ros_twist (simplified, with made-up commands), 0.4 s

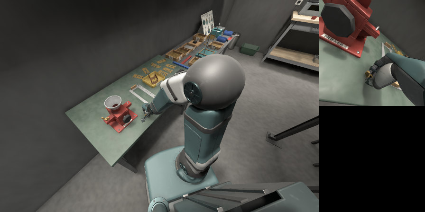R 428 131 15, 0 0 -100, 95 30 0, 9, tips 15 36 124, 21 60 125, 4 61 125. Base. Camera 12 154 648, 59 -15 -79, -25 -97 0

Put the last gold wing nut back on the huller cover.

twist: {linear: {x: 0.005, y: 0.005, z: 0.046}, angular: {x: 0.00, y: 0.00, z: 0.00}}
gripper: {position: 0.000}
thumb: {thumb_x: -0.001, thumb_y: -0.008, thumb_z: 0.004}
index: {index_x: -0.001, index_y: 0.005, index_z: 0.000}
middle: {middle_x: 0.000, middle_y: 0.000, middle_z: 0.000}
cmd_vel: {linear: {x: 0.000, y: 0.000}, angular: {z: 0.000}}
